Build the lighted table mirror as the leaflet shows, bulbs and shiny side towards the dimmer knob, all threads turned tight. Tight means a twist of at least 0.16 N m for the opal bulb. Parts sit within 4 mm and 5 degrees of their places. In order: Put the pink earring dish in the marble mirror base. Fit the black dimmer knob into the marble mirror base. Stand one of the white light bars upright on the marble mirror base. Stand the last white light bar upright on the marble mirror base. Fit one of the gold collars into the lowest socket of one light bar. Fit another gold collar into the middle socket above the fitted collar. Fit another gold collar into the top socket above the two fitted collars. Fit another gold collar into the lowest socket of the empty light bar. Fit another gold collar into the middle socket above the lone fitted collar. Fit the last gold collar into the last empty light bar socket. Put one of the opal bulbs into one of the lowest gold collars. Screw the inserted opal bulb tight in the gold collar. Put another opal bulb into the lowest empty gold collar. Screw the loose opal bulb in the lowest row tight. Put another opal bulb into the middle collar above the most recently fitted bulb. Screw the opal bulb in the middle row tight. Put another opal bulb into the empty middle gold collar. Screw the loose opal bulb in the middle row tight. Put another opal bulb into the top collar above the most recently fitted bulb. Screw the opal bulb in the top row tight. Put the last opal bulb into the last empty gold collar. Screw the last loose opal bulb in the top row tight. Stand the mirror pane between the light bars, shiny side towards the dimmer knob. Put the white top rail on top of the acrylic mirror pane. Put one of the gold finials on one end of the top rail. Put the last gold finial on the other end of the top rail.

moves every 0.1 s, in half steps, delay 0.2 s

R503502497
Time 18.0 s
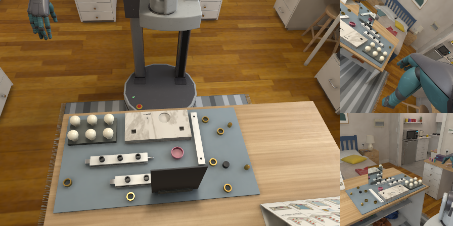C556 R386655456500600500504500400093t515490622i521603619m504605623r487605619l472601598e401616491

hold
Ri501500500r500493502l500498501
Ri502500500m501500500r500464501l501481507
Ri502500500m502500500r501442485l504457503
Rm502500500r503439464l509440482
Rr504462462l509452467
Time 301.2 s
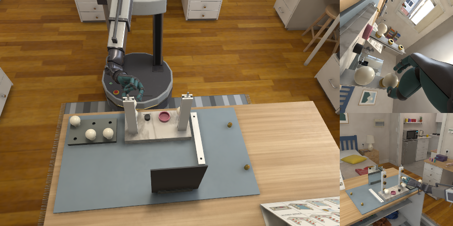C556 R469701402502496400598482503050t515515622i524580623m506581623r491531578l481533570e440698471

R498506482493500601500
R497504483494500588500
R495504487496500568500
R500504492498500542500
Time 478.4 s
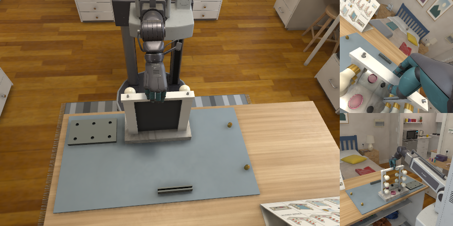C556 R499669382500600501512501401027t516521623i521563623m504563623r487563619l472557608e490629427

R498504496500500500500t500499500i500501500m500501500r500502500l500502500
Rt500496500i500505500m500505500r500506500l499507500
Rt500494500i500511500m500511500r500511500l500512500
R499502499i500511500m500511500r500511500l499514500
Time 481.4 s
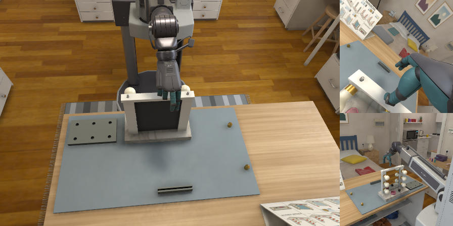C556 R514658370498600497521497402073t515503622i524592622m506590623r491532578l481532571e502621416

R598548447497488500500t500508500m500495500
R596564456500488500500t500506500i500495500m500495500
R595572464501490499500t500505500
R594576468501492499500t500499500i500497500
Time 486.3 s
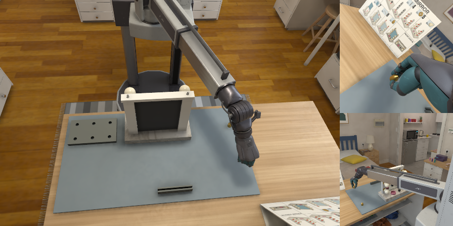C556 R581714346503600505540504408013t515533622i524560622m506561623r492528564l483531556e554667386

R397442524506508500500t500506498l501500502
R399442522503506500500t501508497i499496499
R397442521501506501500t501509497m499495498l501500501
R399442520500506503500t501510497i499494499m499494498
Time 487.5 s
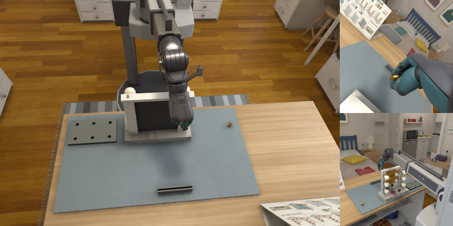C556 R515674363502600504523504403012t515534621i524560622m506560623r492529564l483531557e501633406

R400446527499510504500m500495498
R399448531500512503500t502511497i499495499
R399450534500510503500t502513496i498493499m500494498
R401452538500510503500t502513495i498492498m500493497
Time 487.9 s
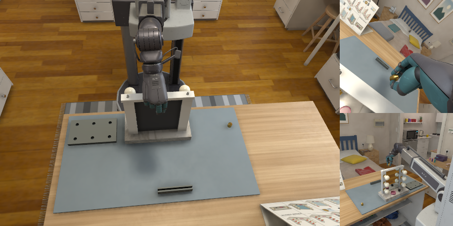C556 R493662369500600503516503401012t515534621i524561622m506560623r492529564l483531557e485622413

R406458541502510504500t502511496i498493499m500494498
R418470538502510504500t502508497i499495499m500496498r500500498
R443496526t501506498i499496499m500497499
R469520512501504501500t501505498i499497499m500498499r500501500l501500502
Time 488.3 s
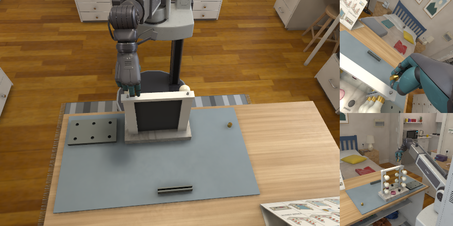C556 R473652379499600503508503400012t515534622i524560622m506560623r492529564l483531557e471615422

R489530503t501504499i499498500m500499500r499501502l501500504
R496528499501500501500t501503500r499501504l500500506
R499516499i500499500m501499500r499500504l500500506
Rt501503499r500500503l500500505
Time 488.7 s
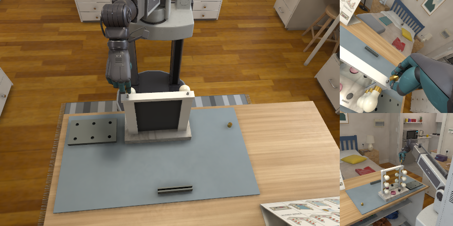C556 R469657381498600503507503400013t515532622i524560622m506561623r492530567l483531560e468618424

Rr500500502l500500504
Rm500499499r500500502l500501504
R498506496t501502499r500501502
R500516494r500501502l501501503
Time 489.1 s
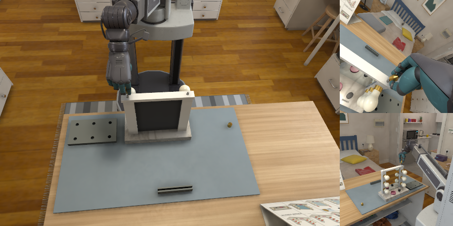C556 R469657381498600503507503400014t515532622i524561623m507561623r492530572l482531564e468619424

R501526496500500503500t501504499
R501526496t501508498i499497499m500497499r500499498l501500500
R500522497t501510497i499496499r500499496l501499496
R500522497t501510497i499495499m500496499
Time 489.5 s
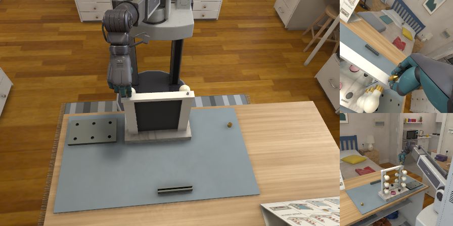C556 R470661380497600503507504400013t516533622i524561623m506561623r492531574l483532566e469622424

R499524499t501513495i499492498m499494497r500499496l501500496
R497520497t501513495i498491498m499493497r500499496l501500496
Rm500494498r500499496
Rr500499496l501500497
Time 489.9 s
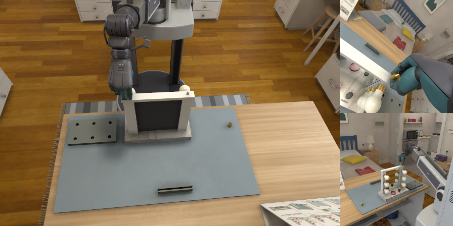C556 R470664380497600503507503400011t516534621i524560622m506559622r492529570l483531561e469625424

Rt501512496i499494498m500496499r500500496l500500498
Rt501511497m500497499r500500496l500500498
Rt500509497i499495499m500498499
R499506499t500507498i499497499m500499499r499500497
R499490499t500506499m501500500r499501499l501500502
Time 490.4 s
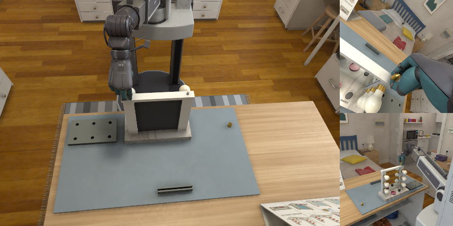C556 R470664380497600503507503400011t516534621i524560622m506559622r492529565l483531557e469625424

R499474499t500505499i499498499r499501500l501500503
R499478499m500499500r500501501l501500504
Rt500504499r500500502l501500504
R500502497i500499500m500499500r500500502l501500504
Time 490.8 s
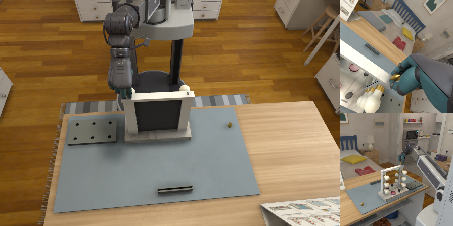C556 R470661380497600503507503400012t515533622i524560622m507560622r492529565l483531558e469621424

Rt500503499r500500503l500501505
Rt501502499m501500500r499501503l500501505
Rm500500499r499501503
R497504497497500497500r500501502l500501504
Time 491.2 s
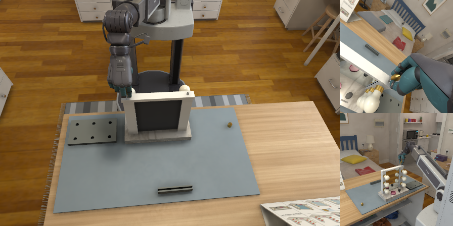C556 R470660380497600503507504400013t515533622i524561623m506561623r492529570l483531562e469621424

R496510499490500493500t500503499m499499500r500500501
R496514499489500495500t500506499i499497500m500498500r500500499l501500501
R497518500494502497500t501509497i499496499m500496499r500499496l501500498
R499520499l501500496
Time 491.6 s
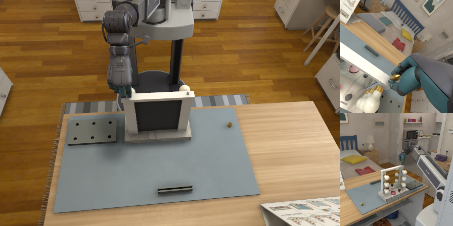C556 R470661380500600499507499400013t515533622i524561623m506561623r492530574l482532566e468624427

R500522497t501506498m500497499r500499496l501500496
R500520497t501506498r500499496
Rt501510497i499494499m500495498r500499496l501500498
R497508497t501510497i499494499m500494498r500499496l501500498
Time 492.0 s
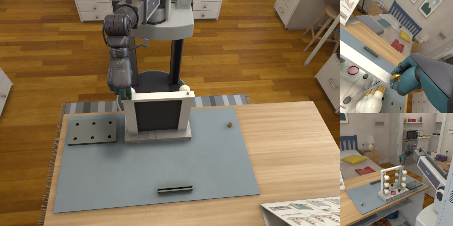C556 R470665380500600497506497400012t515534621i524561622m506561623r492529570l483531561e468627427

R498508496t501508497i499496499m499494497r500500496l501500498
Rt500498501i500501500m500501500r500500496l500500496
Rt499492503i501504501m500505502r500501498l501500501
Rt499493503r499501504l500500506
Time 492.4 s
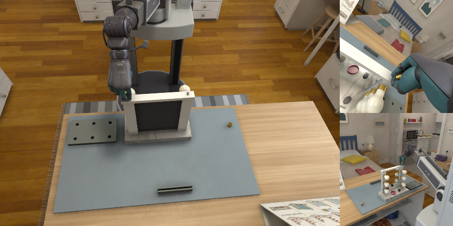C556 R470666380500600497506497400000t516541619i523556622m506555621r492529566l483531558e468627427

Rr499501507l500500508
Rr499501507l500501508
Rr500501504l500501506
Rr500501503
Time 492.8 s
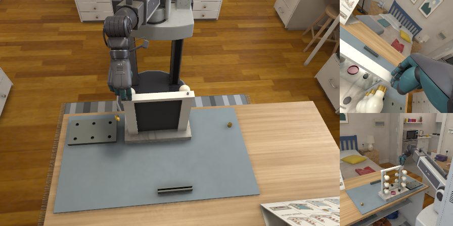C556 R470665380500600497506497400007t515538621i524560622m506559622r492530571l483531563e468627427

hold
Rl500500502
hold
hold
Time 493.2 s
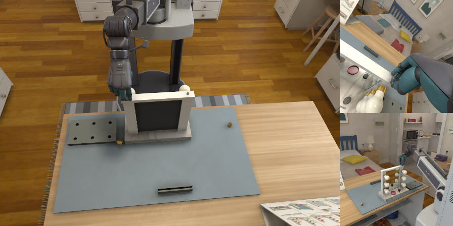C556 R470665380500600497506497400008t515537621i524560622m506560623r492531576l482532567e468627427

hold
hold
hold
hold
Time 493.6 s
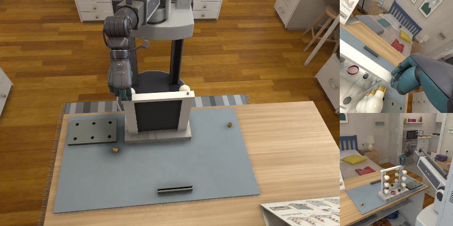C556 R470665380500600497506497400008t515537621i524560622m506560623r492531576l482531568e468627427

hold
hold
hold
hold
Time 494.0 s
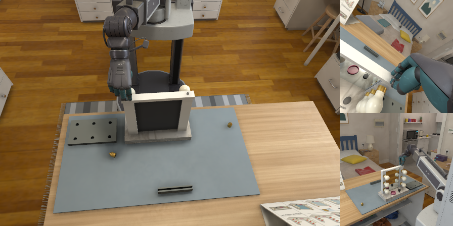C556 R470665380500600497506497400008t515537621i524560622m506560623r492531576l482531568e468627427

hold
hold
hold
hold
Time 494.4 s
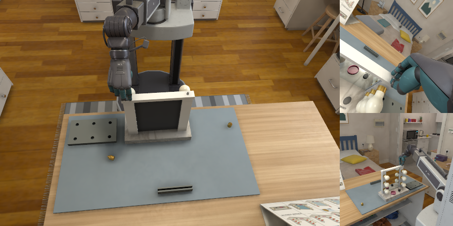C556 R470665380500600497506497400008t515537621i524560622m506560623r492531576l482531568e468627427

hold
hold
hold
hold
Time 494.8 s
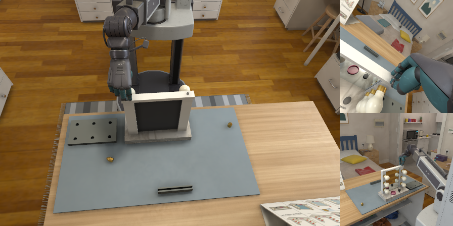C556 R470665380500600497506497400008t515537621i524560622m506560623r492531576l482531568e468627427

hold
hold
hold
hold
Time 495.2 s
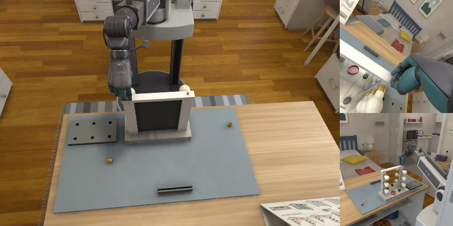C556 R470665380500600497506497400008t515537621i524560622m506560623r492531576l482531568e468627427

hold
hold
hold
hold
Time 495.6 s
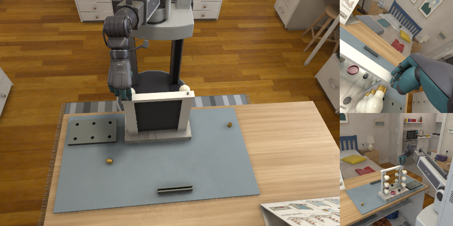C556 R470665380500600497506497400008t515537621i524560622m506560623r492531576l482531568e468627427

hold
R499484499t500495501i500501500m500502500
R503462500500498500500t500490502i500507501m500508501r500500501l500501502
R527450504499490499500t500485501i500515501m500514501r500500502
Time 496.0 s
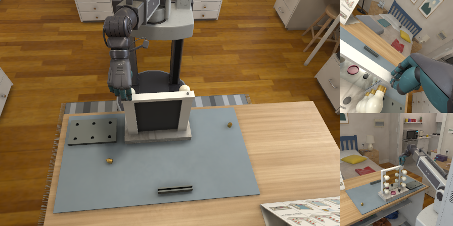C556 R470665380500600497506497400009t515536621i524560622m506560623r492531576l482531568e468626427

R558452508499480499500t500485500i500516500m500515500l500501502
R591472515497470500500
R612496518496464499500
R619502520493462496500
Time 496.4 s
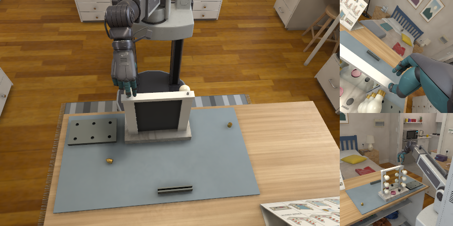C556 R478654382501600496517496401040t515520622i524575623m506575623r492531578l482532570e474618428

R621502521493462496500m500501500
R622504522494460494500
R621508521494460494500
R619520520496462496500
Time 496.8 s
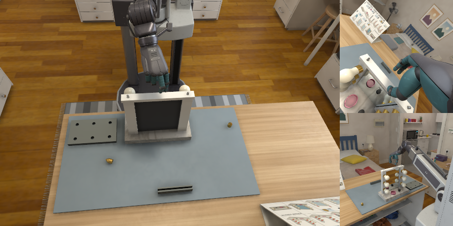C556 R505654387503600492543491410046t515517622i524578623m506578623r492531578l482532570e489620432

R617532520497462497500
R611546517500462500500
R605560514501464501500
R601576510503468503500
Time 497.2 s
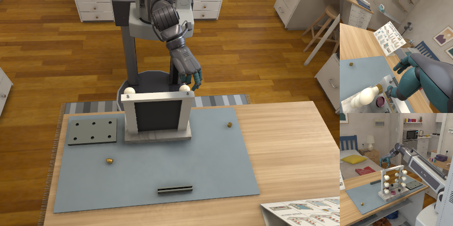C556 R531659392507599490567488427046t515517622i524578623m506578623r492531578l482532570e504625432

R592586508503470503500
R585594503504472504500
R579598501504474504500
R578600499504476504500
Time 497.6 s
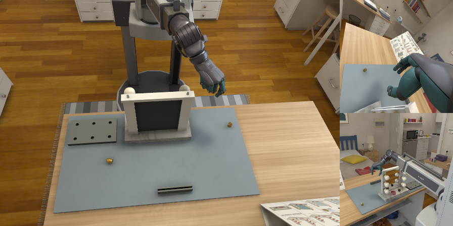C556 R552675395506600494583492445046t515517622i524578623m506578623r492531578l482532570e519638427

R578600499504476504500
R579600498504474504500
R576600498504476504500
R568598498503480503500
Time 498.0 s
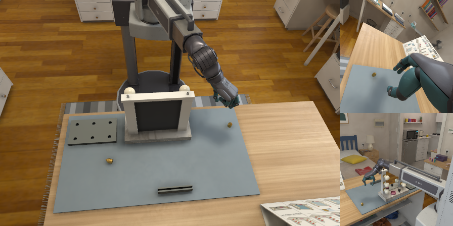C556 R569696395502600498592497461046t515517622i524578623m506578623r492531578l482532570e533654421

R554596499503484503500
R530580498503490500500
R513560498501496499500
R501542499
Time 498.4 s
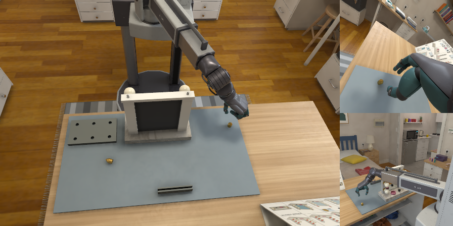C556 R583716396499600501597501474046t515517622i524578623m506578623r492531578l482532570e544670416

R499532499
R497518497
hold
hold
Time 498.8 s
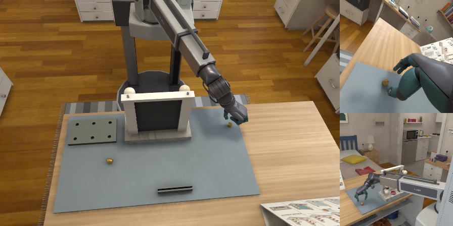C556 R584725396500600501597500475046t515517622i524578623m506578623r492531578l482532570e544675416

hold
R497516500500498500500t500503500i500497500m500496500
R496532504t500507500i500493500m500493500
R496542504t500510500i500490500m500490500
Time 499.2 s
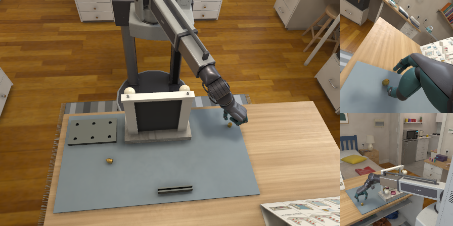C556 R584726396500600501597500476045t515518622i524578623m506577623r492531578l482532570e544676416

R496542502t500511500i500489500m500489500
R499540499t500510500i500489500
R499532499497500500500t500503500i500496500m500495500
R499518499t500503500i500496500m500496500
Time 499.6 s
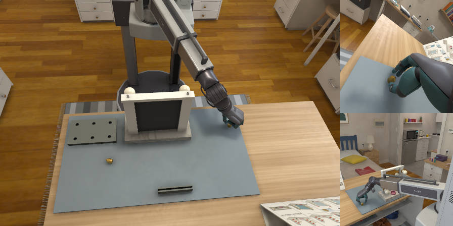C556 R583734396500600501597500476020t515530622i524565623m506565623r492531578l482532570e544683417

R499506499500500500500i499499500m500498500
Rt500508497i499495499m500496498r500500498l501500499
Rt501513495i499493498m500493497r500499496l502499496
Rt501514495i499492498m500493497r500499496
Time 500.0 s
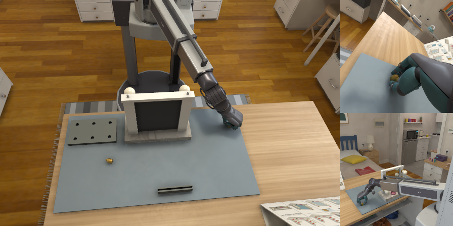C556 R583736397500600500597500476015t515532622i524562623m506562623r492531578l482532570e544685417

Rm500493497r500499496l502499496
Rr500499496l501499496
Rr500499496l501499496
Rt501508497i499496499m499495498r500499496l501500496
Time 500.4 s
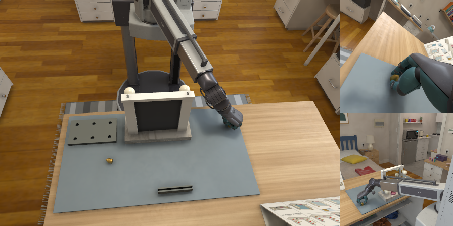C556 R583736397500600500597500476012t515533621i524560622m507561622r492530573l483531564e544685417

Rr500499496l501500496
Rr500499496
Rr500499496l500500498
R499500499r500500496l500500498
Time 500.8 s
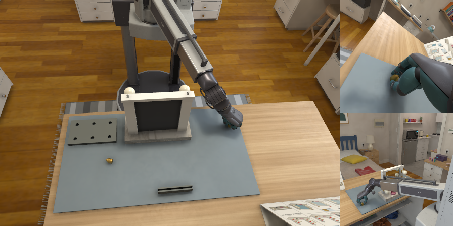C556 R583736397500600500597500476013t515533621i524561622m506561622r492528569l484530559e544685417

R499482499
R497458497
R484430493501506501500m500496499r500500497l500501500
R470412491504516504500
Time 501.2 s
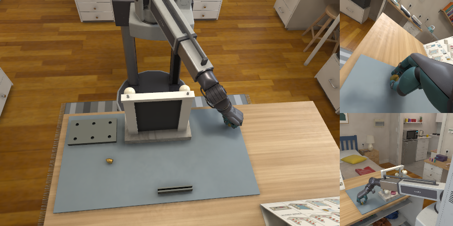C556 R583731396500600500597500476013t515533621i524561622m506561622r492528566l483530557e544681417

R450406486506530506500t501510497i499495499m500495498
R437408479504540507500t502512496i499494498m500494497r500501498
R431410476504544507500t502513496i499493498m500493497
R431410476504546504500
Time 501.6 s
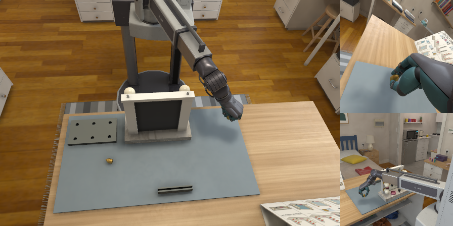C556 R573711394496600503590505457013t515533621i523561622m506561622r492528564l483531556e538663419

R430410478501546501500
R427408478500548500500
R427408478500550497500
R430406478498550496500
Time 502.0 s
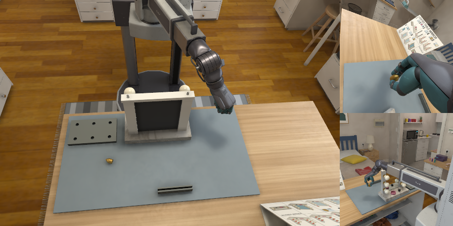C556 R558691390497600506570507429012t516533621i524560622m507561622r492529564l483531556e528646422

R436404480496548496500
R437404482493546496500
R430408489493542499500
R422416495494538503500
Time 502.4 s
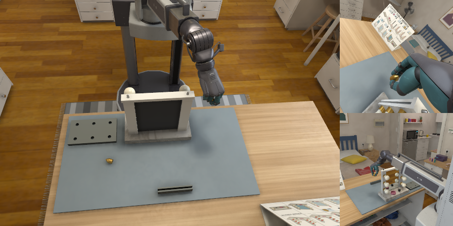C556 R544669386503600503540502408012t516533621i524560622m507561622r492529564l483531556e521629425

R422432501494536506500
R428450503496530507500
R448482503499520507500
R472512501499512504500
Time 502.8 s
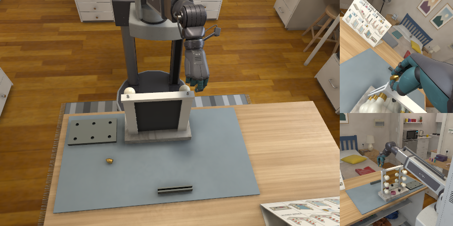C556 R528653386501600498514498401012t516533621i524560622m507561622r492529564l483531556e514617430

R489528497
R496526496
R499516499501500501500
R499506499t501511496i499495499m499495498
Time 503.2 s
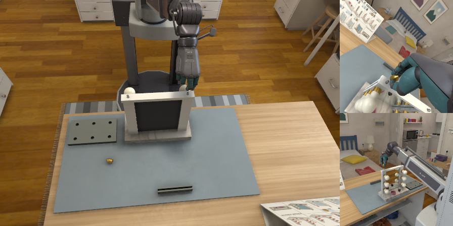C556 R524657386499600498509498400012t516533621i524560622m507561622r492529564l483531556e512620431

Rt500508497i499496499m499496498
Rm500496499
R500504497
R501514499
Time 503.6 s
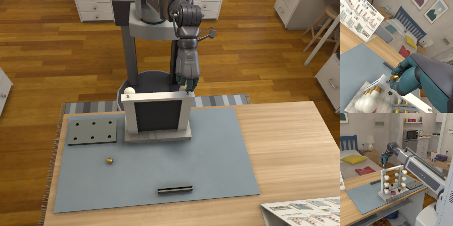C556 R524657386498600498508499400013t515533621i524561622m506561622r492529564l483531556e513620431

R500524500499502501500
R500524500
R499518499
R497516497
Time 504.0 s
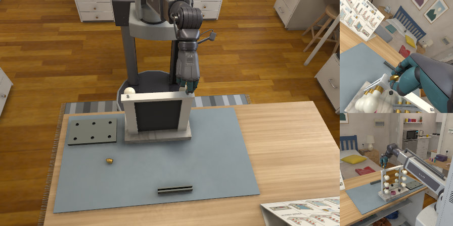C556 R525661387498600498508498400013t515533621i523561622m507561623r492529564l483531556e513623432

R497514497
R500510497
hold
hold
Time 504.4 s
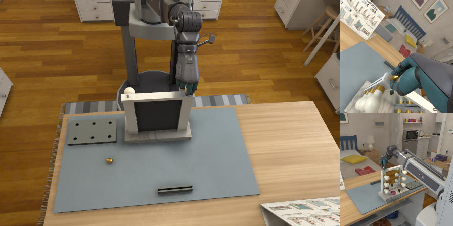C556 R525663387498600498508498400013t515533621i523560622m507561623r492529564l483531556e513625432

hold
R497510497
R497516497
R499512499
R499506499
